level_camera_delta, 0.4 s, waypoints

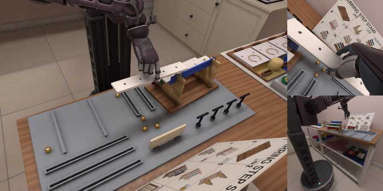R 44 396 490, -1 100 0, 53 1 -85, 16, tips 18 32 105, 17 84 105, 5 37 62, -8 34 55, -18 33 50. Base. Camera 1399, 5 72 69, 100 -8 0

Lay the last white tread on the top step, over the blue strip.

R628482574500496500485t501508498i500492502m500500500r500500500l500500500 B500500500
